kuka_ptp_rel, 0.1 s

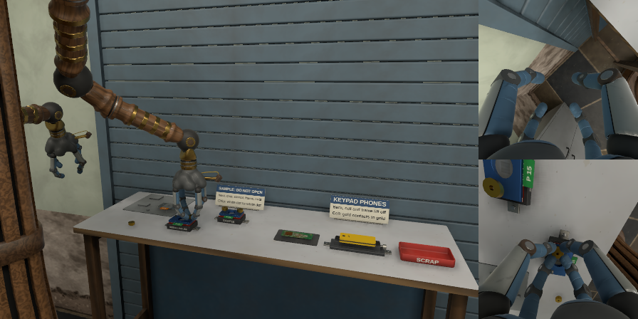R joints -77 49 119 81 -47 -62 163, 524 -55 52, 1 1 -100, -99 16 -1, 17, tips 0 -19 179, 18 -1 179, 0 17 178, -18 0 179. L joints -9 -33 32 118 2 -66 98, 348 534 169, 30 34 -89, 43 -88 -19, 80, tips 0 50 179, 50 0 179, 0 -49 179, -50 0 178. Torso joints 705. Base. Camera -328 -1056 571, 73 65 -23, 66 -75 0

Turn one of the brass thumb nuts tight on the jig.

R: GRIP(2.2)
R: SET_thumb({thumb_x 0.0, thumb_y -7.1, thumb_z 5.0})
R: SET_index({index_x 11.0, index_y 0.0, index_z 7.0})
R: SET_middle({middle_x 0.9, middle_y 10.0, middle_z 7.0})
R: SET_ring({ring_x -11.0, ring_y 1.8, ring_z 8.0})
L: GRIP(80.5)
